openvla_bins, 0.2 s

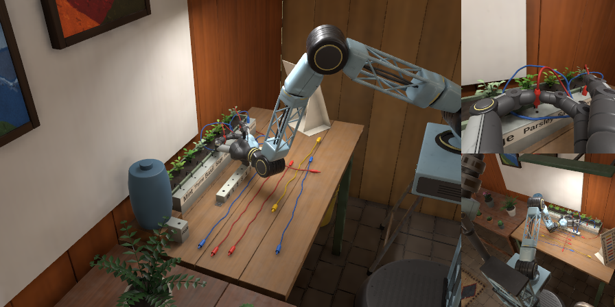R -26 -64 1731, -60 -37 71, 80 -33 50, 5, tips 0 -17 157, 30 95 177, 0 11 159, -30 95 176. Base. Camera 1750, -3 -86 -51

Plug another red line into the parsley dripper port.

128 128 128 128 128 128 0 128 128 128 128 128 128 128 128 128 128 128 128 128 128 128
